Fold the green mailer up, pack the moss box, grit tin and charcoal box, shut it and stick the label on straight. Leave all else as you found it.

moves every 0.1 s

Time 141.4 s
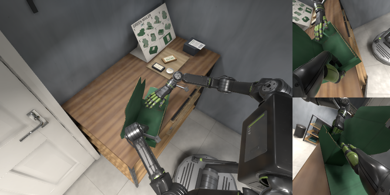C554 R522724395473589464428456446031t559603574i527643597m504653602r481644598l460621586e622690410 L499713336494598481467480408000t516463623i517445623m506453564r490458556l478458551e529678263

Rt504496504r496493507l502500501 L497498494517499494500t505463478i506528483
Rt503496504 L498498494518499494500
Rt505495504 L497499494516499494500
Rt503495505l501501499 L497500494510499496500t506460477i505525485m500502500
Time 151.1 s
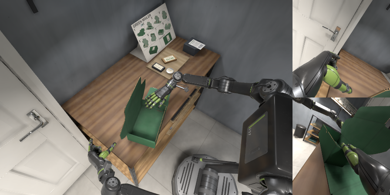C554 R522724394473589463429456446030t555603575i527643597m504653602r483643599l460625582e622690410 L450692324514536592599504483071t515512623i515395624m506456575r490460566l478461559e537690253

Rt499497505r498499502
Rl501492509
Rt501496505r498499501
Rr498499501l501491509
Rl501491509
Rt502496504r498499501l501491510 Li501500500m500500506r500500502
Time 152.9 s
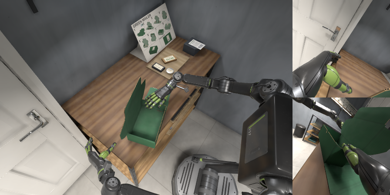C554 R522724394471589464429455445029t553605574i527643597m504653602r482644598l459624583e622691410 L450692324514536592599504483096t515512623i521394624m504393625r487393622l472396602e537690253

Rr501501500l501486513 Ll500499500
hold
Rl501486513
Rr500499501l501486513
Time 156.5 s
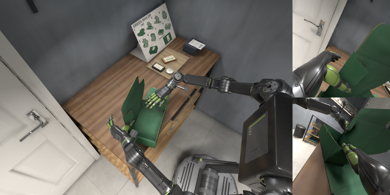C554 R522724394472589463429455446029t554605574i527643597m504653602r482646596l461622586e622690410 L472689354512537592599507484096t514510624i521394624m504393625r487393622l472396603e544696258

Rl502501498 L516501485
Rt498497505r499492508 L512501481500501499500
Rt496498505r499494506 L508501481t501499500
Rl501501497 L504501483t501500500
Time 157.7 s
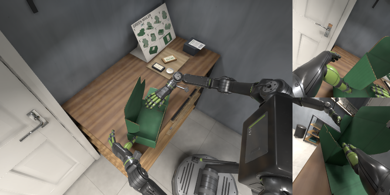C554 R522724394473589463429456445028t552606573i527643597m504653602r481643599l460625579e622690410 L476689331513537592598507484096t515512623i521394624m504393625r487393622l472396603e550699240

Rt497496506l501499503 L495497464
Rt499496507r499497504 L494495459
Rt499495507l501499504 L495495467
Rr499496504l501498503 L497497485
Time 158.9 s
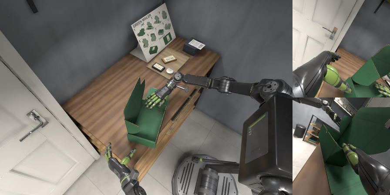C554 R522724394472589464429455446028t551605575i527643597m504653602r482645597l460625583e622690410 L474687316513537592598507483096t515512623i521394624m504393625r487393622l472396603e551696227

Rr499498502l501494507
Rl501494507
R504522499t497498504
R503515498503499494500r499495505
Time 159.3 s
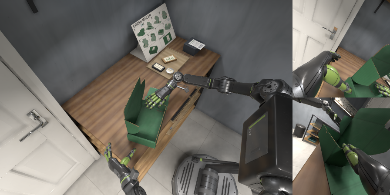C554 R522724394471589464429455445029t550605575i527643597m504653602r482646597l459624584e622691410 L474688316513537592598507483096t515512623i521394624m504393625r487393622l472396603e551696227

R502506497503499493500t497499504r499496503l501494506
R502499496502498493500t498499503r499496504 L499500502
R501492495502498494500r499497502l502495505
R500486494502498494500t504499500r499498500
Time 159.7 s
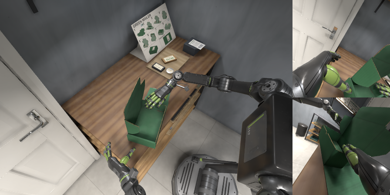C554 R522721393477591466428460443030t548604579i527643597m504653602r482640604l459620588e622689412 L474688317513537592598507483096t515512623i521394624m504393625r487393622l472396603e551696228

R501480495502499495500t506500498r499500498l503497504
R508471499504505498500t506500497r499503495 L502499498500499500500
R517465504506510499500t503501497r500505495l500503497
R523462506506513500500t502501498l499504495
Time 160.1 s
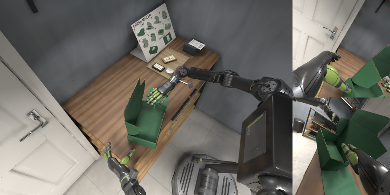C554 R527709394477594475421467448030t555604575i527643597m504653602r482641602l461620589e627684417 L474688316512537592599506484096t515512623i521394624m504393625r487393622l472396603e552696227

R524462506506515501500r501504495l499504495 L501498500
R523463506506516500500t502500499r501503496
R523464508506514500500t501500500r500504495 L503499501499501500500t500495501i500509502m500506500r500506500l500505503
R523472522505509498500r500503496 L515500507494503503500t500489501i500517501m500512500r500512500l500510505
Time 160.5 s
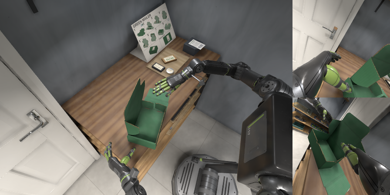C554 R537693398472595489412470463030t556604575i527643597m504653602r483644599l461623585e641675424 L475688317513539591598507483095t515509624i521400625m504397625r487397622l472400604e552696227

R523482537503503495500t501500500r499503496 L528499513489504506500t500485501i500515501m500512500r500511500l500510505
R523487545501500494500t499500500r500502498 L535499517486505507500t500487500i500511500m500512500r500511500l500510504
R524487546501500495500t501500500r500503496 L533498517486505506500t500488500i500512500m500512500r500511500l500511502
R524487546502500495500t497501500r500502497 L520498510492503504500t500487500i500512500m500512500r500511500l500511501
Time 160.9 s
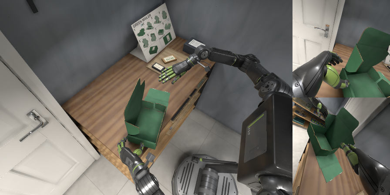C554 R547687418480598493409478464030t557603575i527643597m504653602r483645597l461623585e649664428 L488688323514557581596512475061t515492624i521418625m504414625r487413622l472415610e552696226

R523487545502500494500 L507499502t500495500i500505500m500511500r500511500l500504500
R522486544502500494500t499500500r500499500 L501500499500501500500t500496500i500503500m500505500r500505500l500504500
R521487540502500495500t501500500r500499501 Lt500497500m500504500r500505500
R514492524502500497500
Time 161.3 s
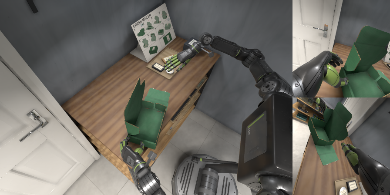C554 R556682437487599495408486463030t556604574i527643597m504653602r483645597l461623585e652656430 L489688324514558581596512474048t515485624i521423625m504422625r487421622l472420610e552696226

Lt500497500i500503500
R501499499 Lt500489498i500506499m500504499
R500499498 Lt500499500i500499500m500501500
Li500497500m500499500
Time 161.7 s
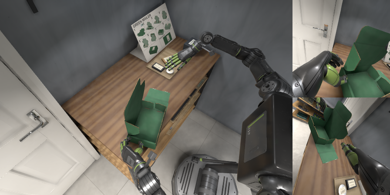C554 R556682438487599496408487463030t556604574i527643597m504653602r483645598l461623585e653656430 L489688324514557581596512474040t515480624i521425625m504425625r487422622l472421610e552696226

hold
R501498499 L502499498i500499500
R502498498 L503498497
R502498498
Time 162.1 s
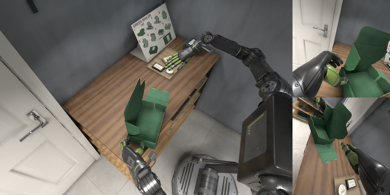C554 R557682438488599496408487463030t556604574i527643597m504653602r483645598l461623585e653655430 L489688323514557581596512474045t515483624i521423625m504423625r487422622l472421610e552696226

hold
hold
hold
B495506504
B486516513
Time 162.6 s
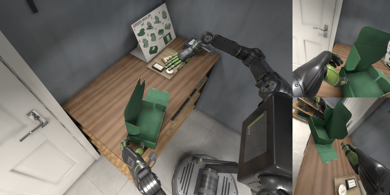C554 R556682437488599495408487463030t556604574i527643597m504653602r483645598l461623585e653655429 L489688322514558580596512475045t515483624i521423625m504423625r487422622l472421610e553696224

B476527521
R503494491501500500500 B470533526
B470533525
L501499499 B477526520
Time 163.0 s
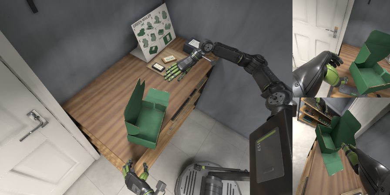C554 R553681413488599495411487456030t556604574i527643597m504653602r483645598l461623585e650655415 L495688294508557582598512482045t515483624i521423625m504423625r487422622l472421610e565696202

B489513510
hold
hold
hold
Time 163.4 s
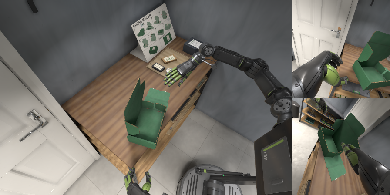C554 R552682410488599494412487455030t556604574i527643597m504653602r483645598l461623585e648656411 L496688290507558581598512483045t515483624i521423625m504423625r487422622l472421610e567696198

L501499495500500500500
hold
hold
hold
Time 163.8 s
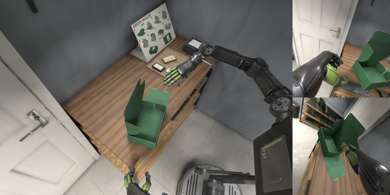C554 R552681409488599495412487455030t556604574i527643597m504653602r483645598l461623585e649655411 L496688288507557582598512483045t515483624i521423625m504423625r487422622l472421610e567696197

hold
hold
R501501503499500502500 L510498523490503503500
R503501504498500504500 L521497545480507507500
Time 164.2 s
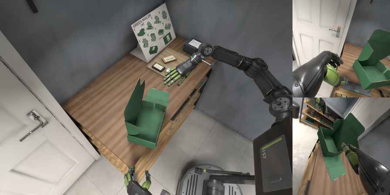C554 R552682410487599494412486455030t556604574i527643597m504653602r483645598l461623585e649656411 L497688293508562578597512480045t515483624i521423625m504423625r487422622l472421610e565695200

R503501504498501503500 L524496555476508508500
L524497556475508508500
L523498555476508509500
L522498553476508509500
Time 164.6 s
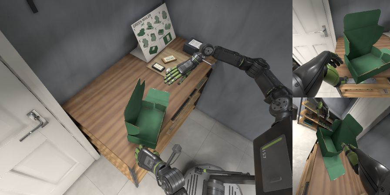C554 R552683411485598492412483456030t556604574i527643597m504653602r483645598l461623585e650655411 L507689317506587549592514464045t515483624i521423625m504423625r487422622l472421610e551691222

L523497553476508508500
L523497553476507508500
L524498554476507508500e490465568
L522498550479507508500e492457560
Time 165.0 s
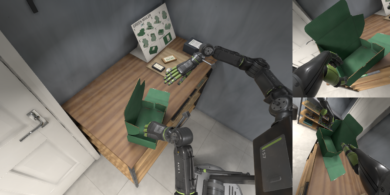C554 R552683411485599492412483456030t556604574i527643597m504653602r483645598l461623585e651655411 L517689340500599514586508450045t515483624i521423625m504423625r487422622l472421610e543678251

L513498530487505505500e495468536
hold
L500499497
L500498497501500500500
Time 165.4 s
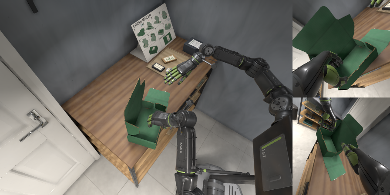C554 R552683411485599492412483456030t556604574i527643597m504653602r483645598l461623585e650655411 L520689348496600502583505445045t515483624i521423625m504423625r487423622l472421610e542670260

hold
hold
hold
R501499500 L501499500
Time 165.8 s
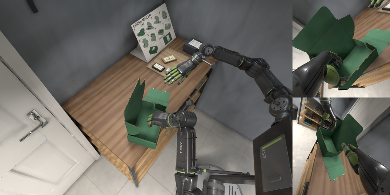C554 R552683411485598492412483456030t556604574i527643597m504653602r483645598l461623585e651655411 L520689348495600502583505445045t515483624i521423625m504423625r487423622l472421610e542670260

hold
hold
hold
L501513496e497499494
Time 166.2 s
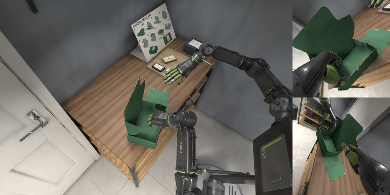C554 R552683411485598492412483456030t556604574i527643597m504653602r483645598l461623585e650655411 L520689348495600503583505445045t515483624i521423625m504423625r487422622l472421610e542670260

L502528494501499500500e498505489
L501534493e502512490
L502534494t500495500i500506500m500506500r500506500l500505500e506516493
L502530495i500510500m500510500l500510500e506514495
